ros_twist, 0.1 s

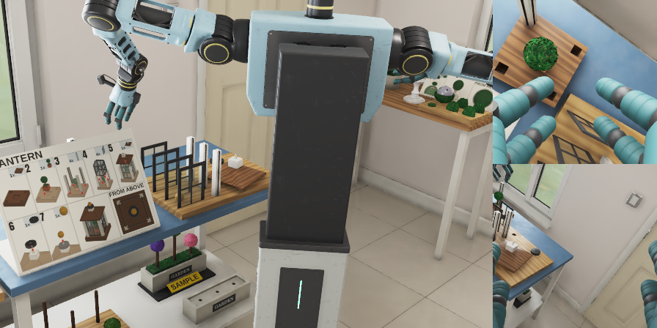R 490 -313 447, 30 95 -12, 88 -22 43, 112, tips 19 -66 131, 19 66 131, -19 66 131, -19 -66 131. L 354 558 254, 29 29 -91, 94 -26 22, 32, tips 18 24 131, 19 -24 131, -19 -24 131, -19 24 131. Base. Camera -1341 139 879, 91 1 -41, 3 -100 5

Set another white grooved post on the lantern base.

right_twist: {linear: {x: 0.001, y: -0.003, z: -0.001}, angular: {x: 0.00, y: 0.00, z: 0.00}}
right_gripper: {position: 0.112}
right_thumb: {thumb_x: 0.000, thumb_y: 0.000, thumb_z: 0.000}
right_index: {index_x: 0.000, index_y: 0.000, index_z: 0.000}
right_middle: {middle_x: 0.000, middle_y: 0.000, middle_z: 0.000}
right_ring: {ring_x: 0.000, ring_y: 0.000, ring_z: 0.000}
left_twist: {linear: {x: -0.016, y: -0.238, z: 0.000}, angular: {x: -0.35, y: -0.04, z: 0.73}}
left_gripper: {position: 0.032}
left_thumb: {thumb_x: 0.000, thumb_y: 0.000, thumb_z: 0.000}
left_index: {index_x: 0.000, index_y: 0.000, index_z: 0.000}
left_middle: {middle_x: 0.000, middle_y: 0.000, middle_z: 0.000}
left_ring: {ring_x: 0.000, ring_y: 0.000, ring_z: 0.000}
cmd_vel: {linear: {x: 0.000, y: 0.000}, angular: {z: 0.00}}
